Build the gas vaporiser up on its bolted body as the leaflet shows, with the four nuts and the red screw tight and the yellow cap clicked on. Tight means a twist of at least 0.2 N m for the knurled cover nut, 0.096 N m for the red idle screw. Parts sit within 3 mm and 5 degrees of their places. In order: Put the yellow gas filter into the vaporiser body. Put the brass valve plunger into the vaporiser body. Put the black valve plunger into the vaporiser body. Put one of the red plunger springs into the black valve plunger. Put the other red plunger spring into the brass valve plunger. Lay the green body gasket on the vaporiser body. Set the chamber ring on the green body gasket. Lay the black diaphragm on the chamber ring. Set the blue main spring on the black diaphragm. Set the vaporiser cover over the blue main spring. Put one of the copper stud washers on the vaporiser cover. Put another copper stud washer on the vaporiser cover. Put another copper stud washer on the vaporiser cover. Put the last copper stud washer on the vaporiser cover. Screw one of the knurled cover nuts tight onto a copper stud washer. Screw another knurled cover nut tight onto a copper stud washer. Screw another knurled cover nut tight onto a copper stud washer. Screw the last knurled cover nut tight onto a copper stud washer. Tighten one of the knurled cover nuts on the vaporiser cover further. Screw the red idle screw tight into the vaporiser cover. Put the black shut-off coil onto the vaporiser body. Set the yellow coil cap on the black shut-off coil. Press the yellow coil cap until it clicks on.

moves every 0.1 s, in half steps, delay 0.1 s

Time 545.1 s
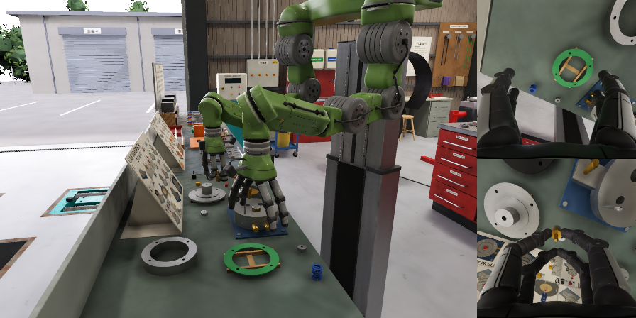C516 R481595525499600501550501413011t518487646i518513646m482506646r482495646e542552567 L512585425500600500438500578126t518574647i518426647m482426647r482574647e574533469

R598476440498518498500
R591482433498518498500
R575496426500518498500
R549538441500518498500e500516482
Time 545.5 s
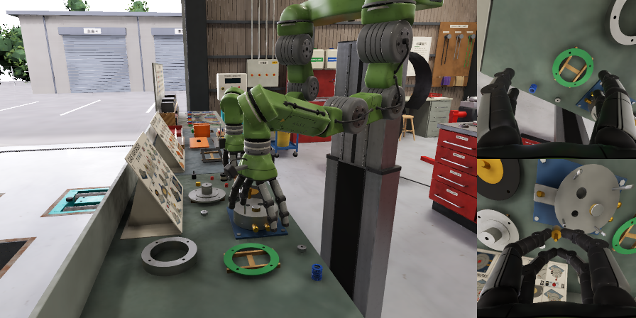C516 R499591511499600500538500408011t518487646i518513646m482506646r482495646e547552567 L512585425500600500438500578126t518574647i518426647m482426647r482574647e574533469

R526576466500518498500e503530495 Le500492500
R510584488498514498500
R504564497498510498500
R502534502
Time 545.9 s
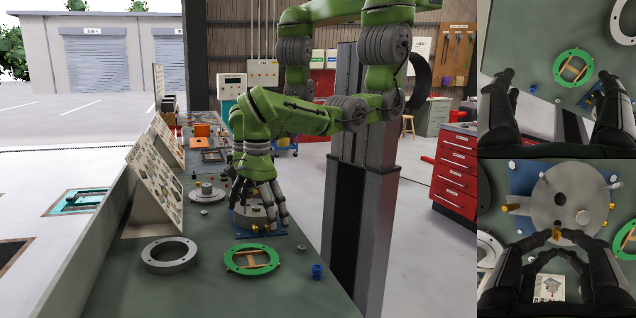C516 R504605504500600501528501404011t518487646i518513646m482506646r482495646e548557565 L512585425500600500438500578126t518574647i518426647m482426647r482574647e574532469

R503512504
hold
hold
R502504500
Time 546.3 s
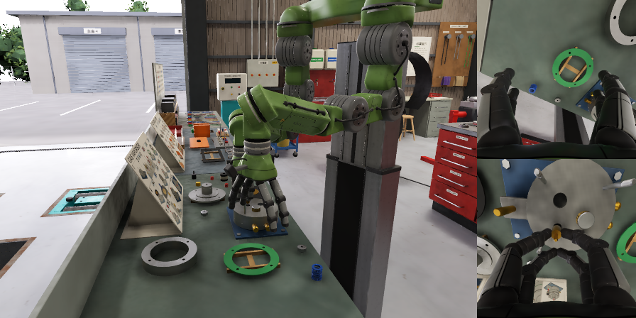C516 R504608504500600500527500404011t518487646i518513646m482506646r482495646e548559566 L512585425500600500438500578126t518574647i518426647m482426647r482574647e575532469

R502508498
R502508500
R502508502
R502508502
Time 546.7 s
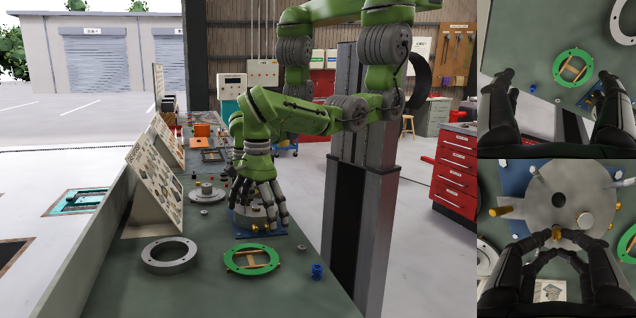C516 R504609504500600500527500404011t518487646i518513646m482506646r482495646e548559566 L512585425500600500438500578126t518574647i518426647m482426647r482574647e574532469

R502508502498500500500
hold
R502502502
hold
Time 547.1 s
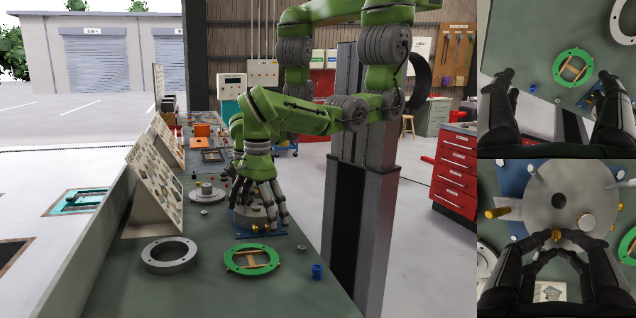C516 R504611504500600500527499404011t518487646i518513646m482506646r482495646e549560566 L512585425500600500438500578126t518574647i518426647m482426647r482574647e575532469

hold
R500490502
R500484502
R502486502
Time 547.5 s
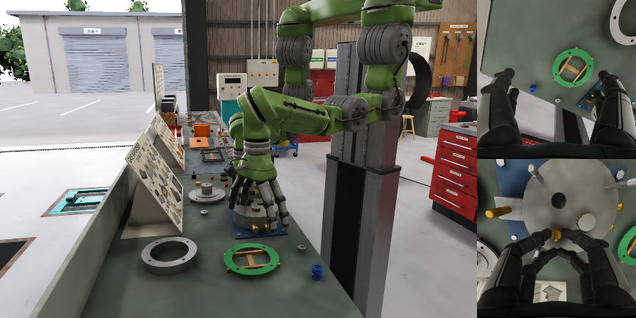C516 R504609504500600499527499404011t518487646i518513646m482506646r482495646e548560566 L512585425500600500438500578126t518574647i518426647m482426647r482574647e574532469

R502494502
hold
hold
R500502502t500505498i500494498m500494497r500507497
R500504502t500501500i500499500m500499500r500501500
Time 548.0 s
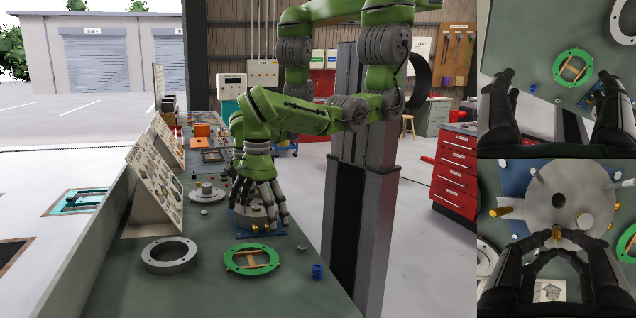C516 R504609504500600500527499404011t518487646i518514646m482506646r482495646e548560566 L512585425500600500438500578126t518574647i518426647m482426647r482574647e574532469

R500506502i500499500m500499500
R500506500500500502500t500501500r500501500
R500508500
R500510502
